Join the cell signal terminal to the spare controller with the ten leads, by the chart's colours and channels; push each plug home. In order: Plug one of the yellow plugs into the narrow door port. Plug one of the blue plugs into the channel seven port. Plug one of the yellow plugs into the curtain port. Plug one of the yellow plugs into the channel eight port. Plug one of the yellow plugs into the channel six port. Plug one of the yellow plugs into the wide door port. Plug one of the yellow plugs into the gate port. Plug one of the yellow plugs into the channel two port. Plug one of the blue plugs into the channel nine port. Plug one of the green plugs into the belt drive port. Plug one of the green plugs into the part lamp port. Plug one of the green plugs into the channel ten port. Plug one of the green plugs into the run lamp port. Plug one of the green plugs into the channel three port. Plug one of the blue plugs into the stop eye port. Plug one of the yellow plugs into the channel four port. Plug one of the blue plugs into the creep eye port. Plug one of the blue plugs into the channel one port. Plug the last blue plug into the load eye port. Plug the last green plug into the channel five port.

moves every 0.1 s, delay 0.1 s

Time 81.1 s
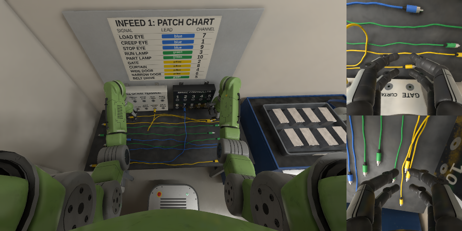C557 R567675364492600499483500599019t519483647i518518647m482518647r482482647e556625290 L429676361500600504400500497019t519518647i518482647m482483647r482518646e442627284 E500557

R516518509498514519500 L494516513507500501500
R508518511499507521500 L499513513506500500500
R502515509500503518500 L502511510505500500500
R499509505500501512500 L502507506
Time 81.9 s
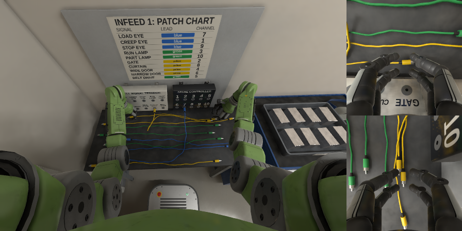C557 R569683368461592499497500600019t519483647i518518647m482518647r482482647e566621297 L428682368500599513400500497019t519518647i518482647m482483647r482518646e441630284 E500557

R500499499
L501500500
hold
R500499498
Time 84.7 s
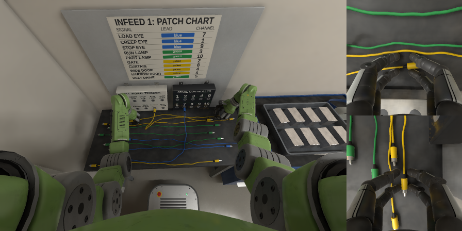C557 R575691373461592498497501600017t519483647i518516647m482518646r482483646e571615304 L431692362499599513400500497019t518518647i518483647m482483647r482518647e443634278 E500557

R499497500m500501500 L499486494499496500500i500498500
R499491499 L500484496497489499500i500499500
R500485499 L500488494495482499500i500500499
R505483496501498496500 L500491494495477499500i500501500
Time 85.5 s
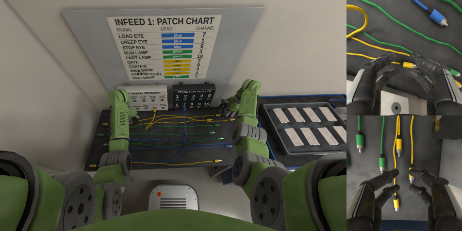C557 R583684370477597498488500599019t519483647i518517647m482518646r482482646e569618299 L432685359498600503415500448019t518518647i518482647m482483647r482518647e443632281 E500557

R525500490502492484500 L500497501498474498500
R519500492502493487500 L500498502498473499500
R513499494501495491500 L500499502499473499500
R507499496 L500499503499474499500
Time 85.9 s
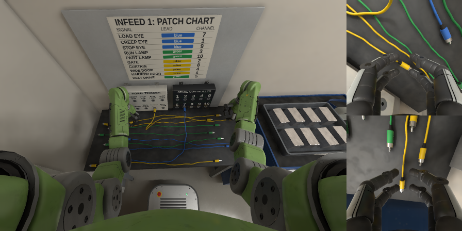C557 R593684367496600499478500598019t519483647i518517647m482518646r482482646e567621295 L432685360500600499445500417019t518518647i518482647m482483647r482518647e442631284 E500557

L500499504500474499500
R499500499500500499500 L500500504500474499500
L500499504500474499500
L500499503500475499500
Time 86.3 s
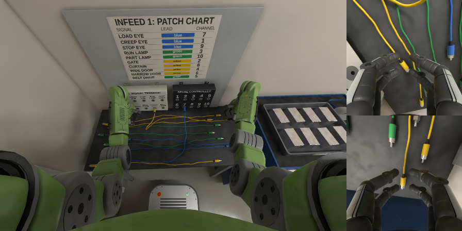C557 R593684366497600499478500598019t519483647i518517647m482518646r482482646e566621295 L432685362502600499475499403019t518518647i518483647m482483647r482518647e442631286 E500557

L500499503500477499500
L500499502500483499500
L500499502500488500500
L500499500501494500500
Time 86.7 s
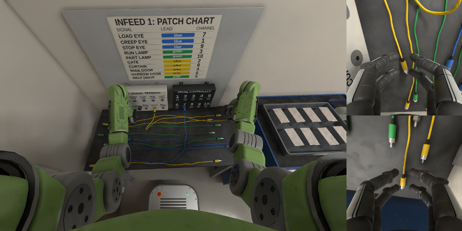C557 R593684366497600499478500598019t519483647i518517647m482518646r482482646e566621295 L432685363503600499501499400019t518518647i518483647m482483647r482518647e442631287 E500557

hold
hold
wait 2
R500499499
L499500499
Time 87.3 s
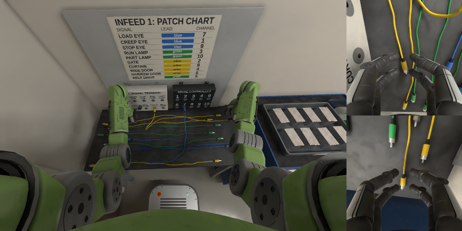C557 R593684367497600499478500598019t519483647i518517647m482518646r482482646e566621295 L432685363503600500503500400019t518518647i518483647m482483647r482518647e442631287 E500557

hold
L499499498
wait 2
R500502498500501500500 L500501500500497500500
R500506498500502500500 L500503501500494500500
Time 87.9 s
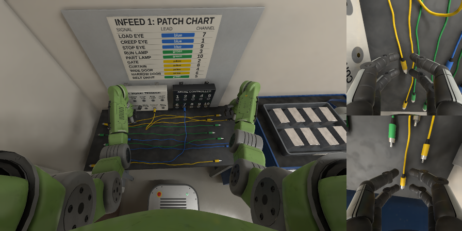C557 R593684367497600499478500598019t519483646i518517647m482518646r482482646e566621295 L432685363503600500503500400019t518518647i518483647m482483647r482518647e442631287 E500557

R500509498500503500500 L499504501500491500500
R500511498500503500500 L499506501500489500500
R501510498501502500500 L500507501500487500500
R500509498 L500508502500488500500
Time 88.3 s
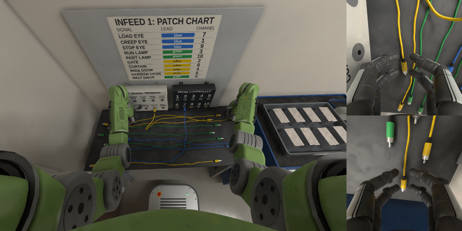C557 R593689366497600499482500598019t519483647i518517647m482518646r482482646e566622295 L432687364503600500520500402019t518518647i518483647m482483647r482518647e442631287 E500557

R500508498 L500510501500492500500
R500508499500500500500 L499512501500496500500
R499507500 L499513502500498500500i500497500
R499506500t500502500i500498500m500498500r500502500 L499511502t500498500i500499500m500502500r500497500
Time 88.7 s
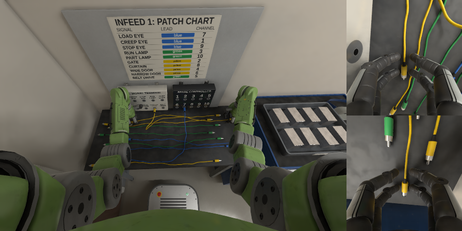C557 R593692366497600499483500598019t519483647i518517647m482518646r482482646e567623295 L432692365503600500527500404017t518518647i518485646m482483647r482518647e441632288 E500557

R499505499t500503499i500495499m500496499r500504499 L499507502t500495498i500505498m500507498r500492497
R499505499t500511496i500484494m500486495r500515495 L499506502t500490496i500512495m500515494r500484494
Rt500518492i500474487m500475488r500526488 Lt500486494i500519492m500520491r500478491
Rt500517492i500476487m500476488r500525488 Lt500503502i500492503m500497502r500503502
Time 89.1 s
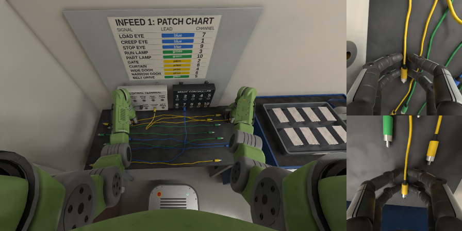C557 R593694367497600500483500598002t519490644i518508644m482513644r482487644e567623296 L432693366502600501528501404001t518510644i518494643m482488645r482513645e442632290 E500557

Rt500493503i500510504m500504503r500496503 L500504499t500506503i500487504
Rt500503499i500493498m500490497r500510497 Lt500495498i500508497m500511496r500488496
Rt500515492i500477487m500475487r500526487 Lt500481491i500526486m500528486r500472486
Rt500526485i500464475m500462475r500538475 Lt500473484i500537474m500539475r500461475
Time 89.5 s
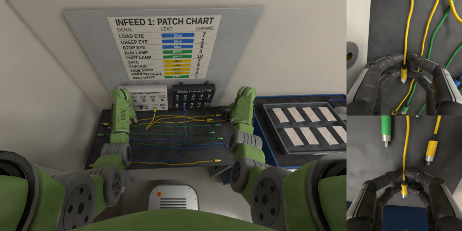C557 R593693367497600500483499598000t519491644i518507644m482512645r482488645e567623296 L432693366502600501528501404000t519510645i518494644m482488645r482513645e441632290 E500557

Ri500466476 Lt500475485m500538475
Rr500537476 Li500534475r500461475
hold
hold
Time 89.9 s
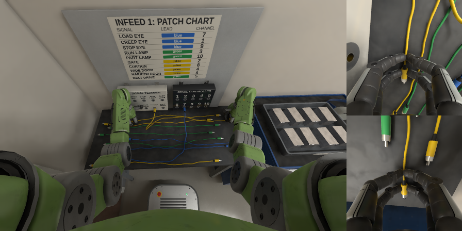C557 R593694367497600500483500598000t519493644i518505643m482511644r482488644e567623296 L432693366502600501528500404000t519509644i518496644m482490644r482512645e441632290 E500557

R500496498 L500495498
R499489498500500499500 L500484497500500500500
R499478498 L497471495500500502500
R496471496500498498500 L494465489499502502500
R491468492500493499500 L492467484499508501500
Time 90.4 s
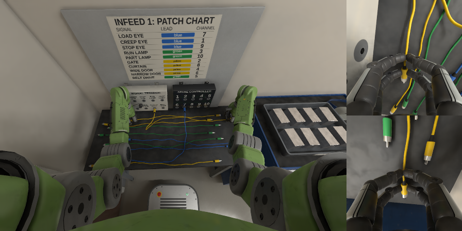C557 R593688365499600500482500598000t519493644i518505643m482511644r482488644e565623292 L431686364500600500528500404000t519509644i518496644m482489644r482512645e442631286 E500557

R483469488500488499500 L492474482500515500500
R475476489500484500500 L497483486499521500500
R470484493499481500500 L501490492499524500500
R467491496499479500500 L504495497499526500500
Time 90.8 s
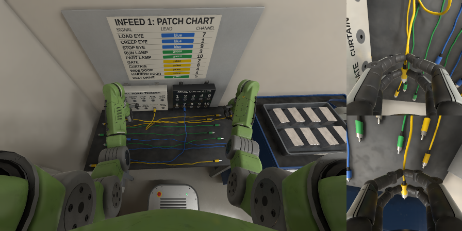C557 R586677363500600501465499594000t519492644i518505643m482511644r482488644e561624289 L429676359500600500505500400000t519509644i518496644m482489644r482512645e442630284 E500557

R466495497499479500500 L505496499499526500500
R466497497499479500500 L507496498499525500500
R467496497500479500500 L507497497500525500500
R466497497500480501500 L507497498500526500500
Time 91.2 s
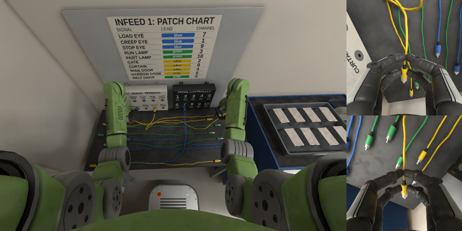C557 R572675361501600500438501578000t519492644i518505643m482511644r482488644e555624286 L432675358500600499469499405000t519509644i518496644m482489644r482512645e443629283 E500557

R466497497500480501500 L507496499500526500500
R466497498500479500500 L507497499500525500500
R466498498500479500500 L507498499500525500500
R467498498500480500500t500524485 L507498499500525500500
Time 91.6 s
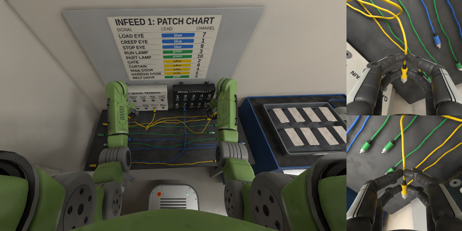C557 R557674361500600500418500557000t519492644i518505643m482511644r482488644e550625285 L434674358499600500436499423000t519509644i518496644m482489644r482512645e444628283 E500557

R467498497500480501500 L507497500500525500500
R467497497499480501500 L507498499500525499500
R467497497500480500500 L507497499500526499500
R467497498500480500500 L507498500500526500500
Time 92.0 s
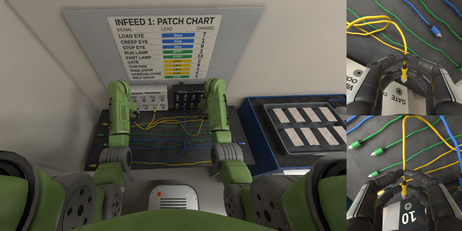C557 R544673361500600499405500531000t519493644i518505643m482511644r482488644e545624285 L437673358500600500413500451000t519509644i518496644m482489644r482512645e445627283 E500557

R468498498500480501500e489493502 L507498502500525500500e502499502
R473500503500482501500e494495502 L507500504500523500500e502494504
R480504507500486500500e492496511 L506502506501521500500
R489505511500491500500e495497513 L504505509500515500500
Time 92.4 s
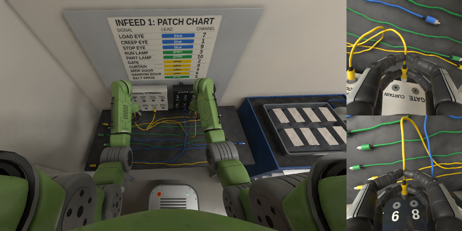C557 R531674362500600500400500504000t519493644i518505643m482511644r482488644e541623287 L440674360500600500401500485000t519509644i518496644m482489644r482512645e446626284 E500557

R497506510500495500500e498497511 L502506511500509500500
R500503506 L501503508
hold
R500499499501500501500 L500499498501500500500
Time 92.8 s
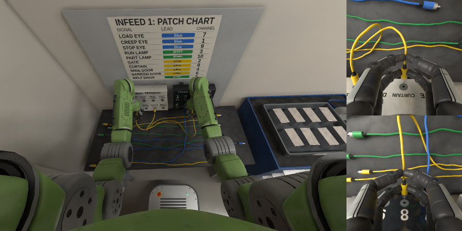C557 R529675365501600499400500497000t519493644i518505643m482511644r482488644e540621289 L441675363500600500400500497000t519509644i518496644m482489644r482512645e446625286 E500557

R501499498
hold
hold
hold
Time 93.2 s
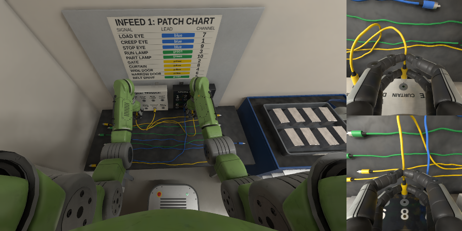C557 R530675365500600500400500497000t519493644i518505643m482511644r482488644e540621290 L441675363500600500400500497000t519509644i518496644m482489644r482512645e446625287 E500557

hold
hold
R500499498
hold
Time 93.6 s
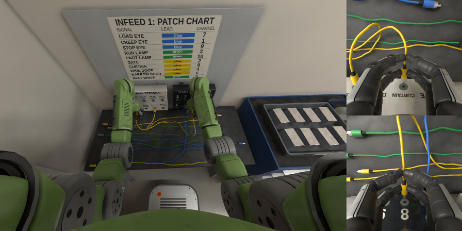C557 R530675365500600500400500497000t519493644i518505643m482511644r482488644e540621289 L441675363500600500400500497000t519509644i518496644m482489644r482512645e446625286 E500557

R500499501 L500498501
R501500504 L500498503
R501500505 L501499505
R500500505 L501499504
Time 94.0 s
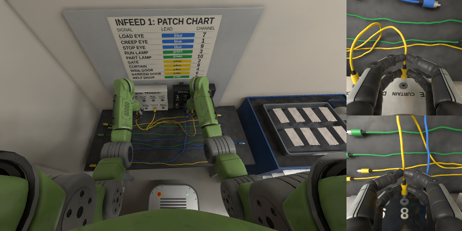C557 R530675367500600500400500497000t519493644i518505643m482511644r482488644e540621291 L441675364500600500400500497000t519509644i518496644m482489644r482512645e446625288 E500557

R500499504 L500499504
R500499504 L499499504
R500499504 L500499504
R500498506 L500499505
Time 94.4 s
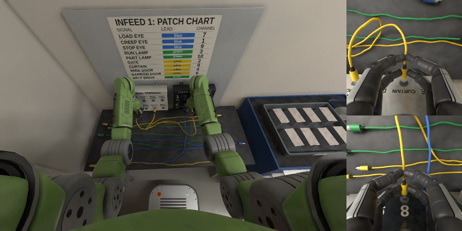C557 R529676369500600499400500497000t519493644i518505643m482511644r482488644e540620293 L441675367500600500400500497000t519509644i518496644m482489644r482512645e445624290 E500557

R500498507 L500499507
R500498509 L500499509
R500498511 L500499511
R500498511 L499498511
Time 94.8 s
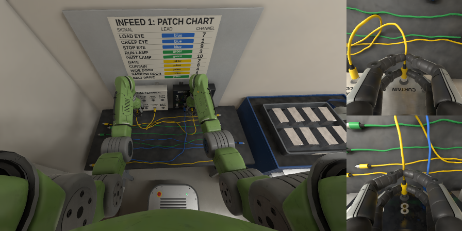C557 R529675372500600499400500497000t519493644i518505643m482511644r482488644e540619297 L441675369500600500400500496000t519509644i518496644m482490644r482512645e445623294 E500557

R500499511 L499498511
R500499507 L500500506
R501498502 L500499501
R500499498 L500499498
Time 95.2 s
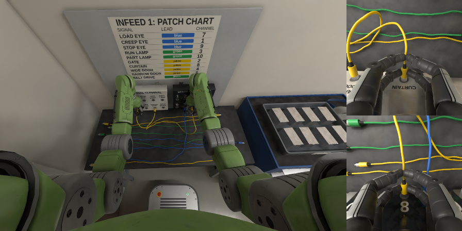C557 R529675373500600499400500497000t519493644i518505643m482511644r482488644e540618298 L441675371500600500400500496000t519509644i518496644m482490644r482512645e445623295 E500557

R500499498 L500499497
L500499498
R501498498
hold
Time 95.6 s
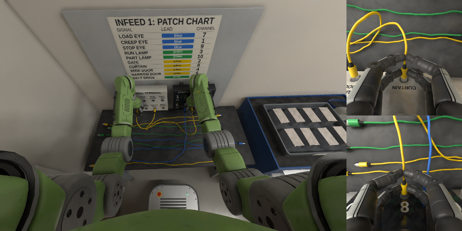C557 R529675371500600500400500497000t519493644i518505643m482511644r482488644e540619295 L441675368500600500400500496000t519509644i518496644m482489644r482512645e445623292 E500557

hold
Rt500523486i500467477m500464477 Lr500462475
Rt500516491i500476485m500472485r500529485 Lt500483490i500524484m500529484r500470483
Rt500502499i500495498m500490497r500510497 Lt500497498i500504497m500510496r500489496
Rt500491503i500510503m500504502r500496502 Lt500507502i500489502m500495501r500504501
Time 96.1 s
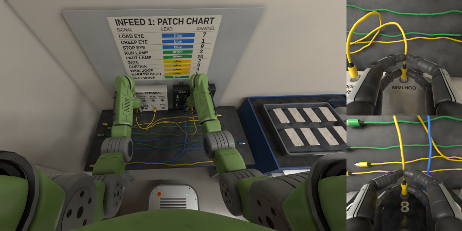C557 R530675371500600500400500497000t519493644i518505644m482511645r482488645e540619294 L441675368500600500400500497000t519509644i518496644m482489645r482512645e445623291 E500557

Rt500490503i500513503m500506502r500494502 Lt500509503i500486503m500493502r500506502
Rt499489502i500514502m500506501r500494501 Lt500510503i500486503m500493502r500506502
Rt500496501i500507501m500505501 Lt500504501i500493501r500504501
Ri500501500m500502500r500499500 Li500499500m500499500r500501500
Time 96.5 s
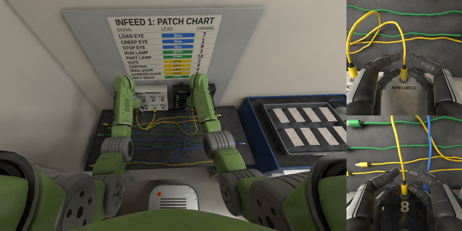C557 R530675371500600500400500497021t518481647i518518647m482517647r482483647e540619294 L441675368500600500400500497021t519518647i518482647m482482647r482518647e445623291 E500557

R500498499500501500500t500501500 L501498498t500499500
R500491495500502500500m500499500 L501491494500498500500
R502484490500504500500 L499484489500496500500t500499500
R508483487500510500500 L493483480500490500500
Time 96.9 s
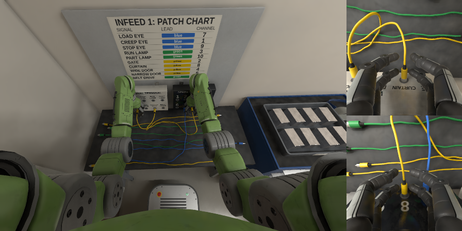C557 R530673369500600500400500499020t518482647i518518647m482518647r482482646e540619292 L441673367500600500400500495020t519518647i518482646m482482647r482518647e445623289 E500557

R516487488500517500500 L487487471500483500500
R522494492500522500500 L481495467500478500500
R526499495500524500500 L477501466499476500500
R527502497499525500500 L476505466499474500500
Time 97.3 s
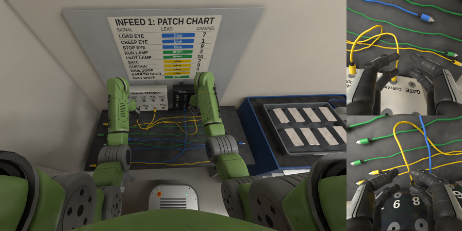C557 R536669366500600500403499524020t518482647i518518647m482518647r482482646e544620290 L435669356500600501404500471019t519518647i518482646m482482647r482518647e443626280 E500557

R527503497499525500500 L476505467499474500500
R526503497500525499500 L476505466499474500500e497506476
R526502496500525499500 L475504465499474500500e498504475
R526502496500525500500 L475504464499474500500
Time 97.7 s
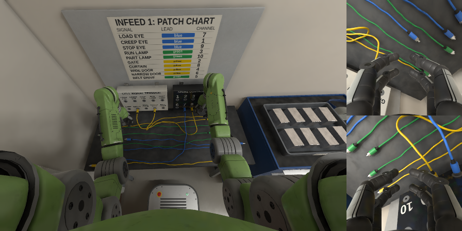C557 R547670365500600500418500557020t518482647i518518647m482518647r482482646e547622288 L424671342500600501422501438019t519518647i518482646m482482647r482518647e442630268 E500557

R527502496500525500500 L475506463499474500500
R527502496500525500500 L473508461499475501500
R527503497500525500500 L472510459499475500500
R526503499500525500500 L472511457499476500500
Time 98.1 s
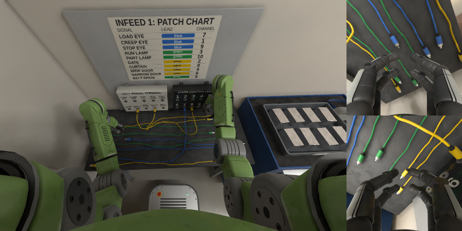C557 R560672364499600500448500585020t518482647i518518646m482518647r482482646e552624289 L412675325501600500454501411019t519518647i518482646m482482647r482518647e443633257 E500557

R525505500500525499500 L472512456499478500500
R524508503500525500500 L472514456499479499500
R522512508500524500500 L472515457499480499500
R516519518500520501500 L473514459499482500500
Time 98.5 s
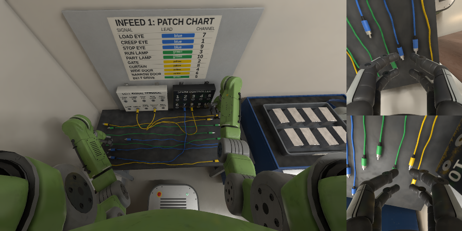C557 R569675365499600499478500597020t518482647i518518646m482518647r482482646e556625291 L401679309502600500480501402019t519518647i518482646m482482647r482518647e446636249 E500557

R509524525501515501500 L475513462499483500500
R502522524501508501500 L481510470499487500500
R498515517501502501500 L486507479499491500500
R497507508 L493503488499495500500
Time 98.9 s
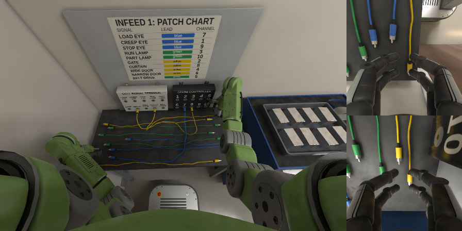C557 R572684374497600499496501600020t518482647i518518646m482518647r482482646e558622299 L392684295503600500502500400019t519518647i518482646m482482647r482518647e448637246 E500557

R498501502
L500500498
hold
hold
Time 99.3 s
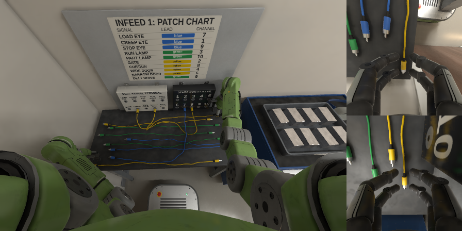C557 R572685375497600500495500600020t518482647i518518646m482518647r482482646e558622300 L391685294503600500505500400019t519518647i518482646m482482647r482518647e448637247 E500557

hold
L500500500
hold
hold
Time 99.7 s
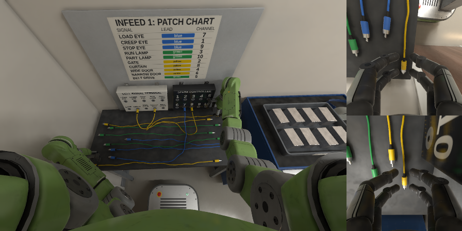C557 R572685375497600500495500600020t518482647i518518646m482518647r482482646e558622300 L391685294503600500505500400019t519518647i518482646m482482647r482518647e448637246 E500557

hold
R500506498 L501506499
R500512498 L502512499
R500516499 L502516500
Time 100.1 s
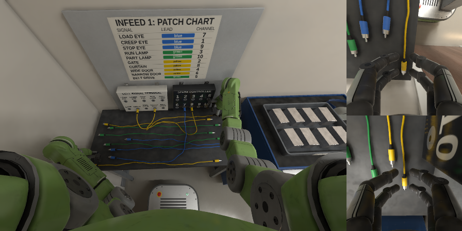C557 R572687375497600500495500600020t518482647i518518646m482518647r482482646e558622300 L391688294503600500505499400019t519518647i518482646m482482647r482518647e448638246 E500557

R500515500 L501516500
R500515498 L500514499
R499512498t500503500i500498500m500498500r500502500 L500512498t500498500i500502500m500503500r500497500
R500507499t500506498i500493498m500492498r500507498 L500508498t500495498i500506498m500507498r500493498
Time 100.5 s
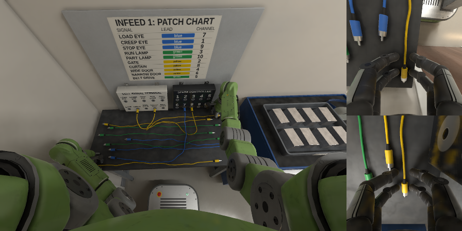C557 R572693375497600500495500600019t518483647i518517647m482517646r482483646e558623300 L391693294503600500505500400018t519517647i518483646m482483646r482518647e449640246 E500557

R500505498t500512495i500483493m500483493r500517493 L500506498t500489496i500514495m500515495r500485495
Rt500500501i500500501m500500501r500501500 Lt500484493i500521490m500522490r500477490
Rt500496502i500505502m500503502r500498502 Lt500503502i500496502m500497502r500502502
Rt500497502i500504503m500504502r500496502 Lt500506503i500493504m500497502r500503502
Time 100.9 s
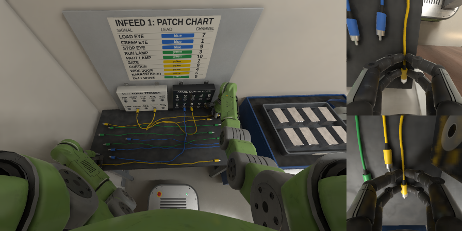C557 R572694376497600500495499600011t518487646i518513646m482513646r482486645e558623301 L391694295502600500505500400004t519510645i518491644m482488645r482513645e449640246 E500557

R499504498t500504499i500494498m500495499r500504499 Lt500494498i500509497m500513496r500487496
Rt500516493i500476489m500479490r500521491 L501505499t500480489i500528484m500529484r500471484
Rt500526485i500465477m500465478r500535479 Lt500473484i500537474m500539475r500461475
Rt500526484i500464475m500461474r500539475 Li500534476m500538475r500461475
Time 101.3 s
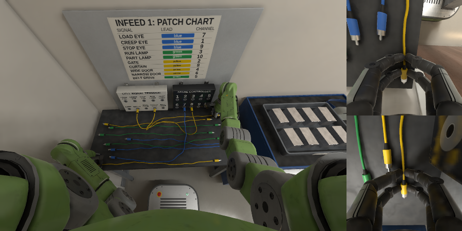C557 R572694376498600500495500600000t518492644i518506643m482511644r482488644e558623301 L391694295502600500505500400000t519507644i518494643m482489644r482512644e449640246 E500557

Ri500466476m500462475
Lr500462476
hold
hold
Ri500467477m500463476
hold
Rr500537476
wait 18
R499493498500500500500 L501494499500500500500
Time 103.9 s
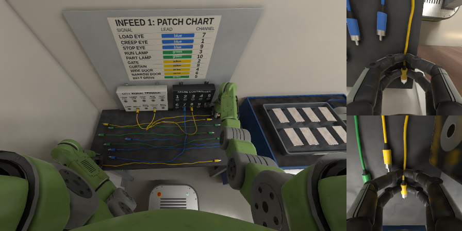C557 R572694376497600500495500600000t518492644i518506643m482510644r482488644e558623301 L391694295502600500505500400000t519507644i518494643m482489644r482512644e449640246 E500557

R499482496500500499500r500538476 L502483500500501501500
R500469492500500498500m500463475 L507473508500504501500
R500463483 L516471516500509501500r500462475
R497461473500496499500 L525475527500514501500
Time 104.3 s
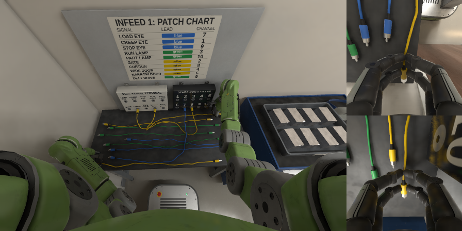C557 R571681371500600501495499600000t518492644i518506643m482510645r482488645e557624296 L396684299499600500496500400000t519507644i518494643m482489645r482511645e449638245 E500557

R490465467499491500500 L532481535500517500500
R477475474499483500500 L535484539500519499500
R465484486499477500500 L535485540500520499500
R459491494498473500500 L535486541500521499500
